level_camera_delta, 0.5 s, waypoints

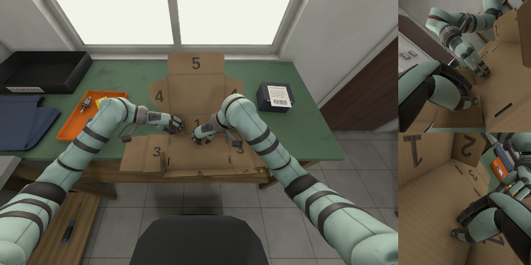R 15 485 257, 4 100 7, -100 4 1, 13, tips 13 26 105, 18 52 106, 3 52 105. L -85 457 290, 45 89 3, -89 45 -6, 13, tips 13 -26 105, 17 -52 105, 4 -52 105. Base. Head 0 45. Camera 1262, 0 85 52, 100 0 0

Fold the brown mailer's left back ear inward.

R501507500500500499504t500500500i501508502m500500500 L507509509500500500501t499501500i501500500m499498501 B500500500
